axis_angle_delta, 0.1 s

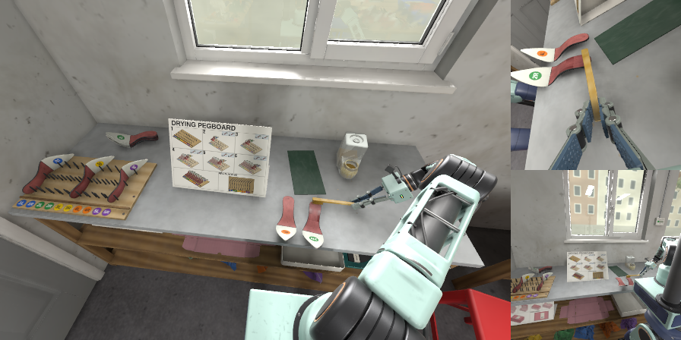R 493 -219 35, -11 74 -66, 98 -5 -21, 13. Base. Head 6 49. Camera -2 143 762, 66 7 -75, 10 -99 0

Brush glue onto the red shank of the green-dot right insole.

position: 0.0 0.3 0.2; rotation: -0.99 -0.10 0.07 0.5; gripper: 0.9
base: 0.0 0.0 0.0
head: -0.2 -0.1
